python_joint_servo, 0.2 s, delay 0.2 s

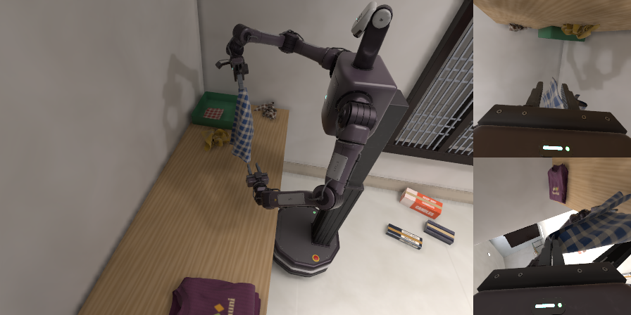R joints 95 31 -77 73 -73 54 -42, 519 9 597, -32 81 -49, 2 -51 -86, 3. L joints 5 34 -42 69 -27 52 9, 429 75 179, 40 -92 6, 92 40 0, 36. Torso joints 938. Base. Camera 357 987 1145, 12 -70 -70, -98 -20 2
right.servo_j([1.657, 0.534, -1.345, 1.278, -1.277, 0.940, -0.734])
right.gripper.move(0.003)
left.servo_j([0.087, 0.596, -0.741, 1.199, -0.467, 0.914, 0.153])
left.gripper.move(0.036)
torso.move(0.938)
base.move(0.000, 0.000, 0.000)

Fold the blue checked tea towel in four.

left.servo_j([0.130, 0.533, -0.758, 1.178, -0.461, 0.859, 0.157])
